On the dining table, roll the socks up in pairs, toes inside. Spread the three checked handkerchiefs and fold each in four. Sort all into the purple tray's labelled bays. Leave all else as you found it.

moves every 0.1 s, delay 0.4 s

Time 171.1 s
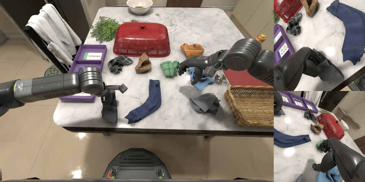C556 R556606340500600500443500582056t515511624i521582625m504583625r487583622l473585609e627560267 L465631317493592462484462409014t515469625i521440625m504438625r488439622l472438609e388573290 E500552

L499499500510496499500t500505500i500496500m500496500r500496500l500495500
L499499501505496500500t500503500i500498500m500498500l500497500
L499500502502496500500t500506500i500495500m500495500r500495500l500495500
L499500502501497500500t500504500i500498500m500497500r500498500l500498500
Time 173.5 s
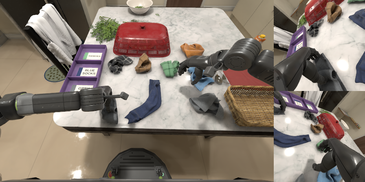C556 R556606340500600500443500582056t515511624i521582625m504583625r487583622l473585609e627560267 L463632324500600496511496401081t516504624i521408625m504408625r488407622l472406607e387579287 E500552

Lt500498501
Lt500497501
Lt500497500
Lt499497500
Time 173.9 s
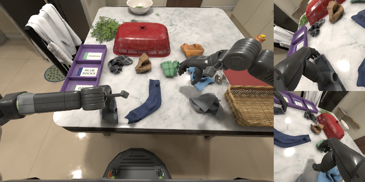C556 R556606340500600500443500582056t515511624i521582625m504583625r487583622l473585609e627560267 L463632325500600496513496401088t515508624i522404625m504404625r488404622l472403606e388579287 E500552

L500497499t500496500i499502500m500501500r500501499l500501500
L500493499500501500500t500495501i499504500m500503500r500506499l500505502
L500489499t500498500i500502500r500501500l500502501
L500489499500501500500t500496500i500502500r500503500l500501500
L500490498501502500500t500487501i500506501m500503501r500504500l500501500
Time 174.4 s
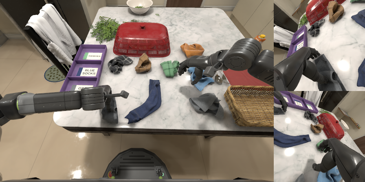C556 R556606340500600500443500582056t515511624i521582625m504583625r487583622l473585609e627560267 L463632325500600496513496401086t515505624i522404625m504404625r488404622l472403606e387579287 E500552

L500491498t500497500i500502500m500502500r500502500l500499500e498493502
L501492496501503499500t500498499i500503500m500505500r500503500l500501501
L502493494502505499500t500500499m500501500r500504500l500504501
L503494490503506500500t500489500i500507500m500504500r500505500l500506501
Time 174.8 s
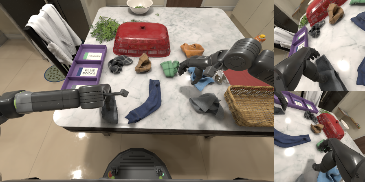C556 R556606340500600500443500582056t515511624i521582625m504583625r487583622l473585609e627560267 L463629325500600496512496401077t515499625i521407625m504407625r488408621l473408608e387577288 E500552

L504494487503506500500t500497500i500504500m500504500r500503500l500501500
L504495484503507500500t500496500i500504500m500505500r500504500l499500499
L504496482503507500500i500503500m500505500l499499499
L504496482504507500500t500496500i500504500m500505500r500505500l499498499
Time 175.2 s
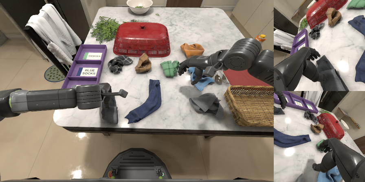C556 R556606340500600500443500582056t515511624i521582625m504583625r487583622l473585609e627560267 L463626323501600498507498400069t515495624i521411626m504411625r488412621l473410609e386575288 E500552

L503497482504506500500i500504500m500505500r500504500l499497498
L501498485503505500500t500496500i500505500m500505500r500505500l499502498
L500499489503504500500t500498500i500501500m500501500l499496499
L500500493502503500500t500488498i500506499m500503499l499493498
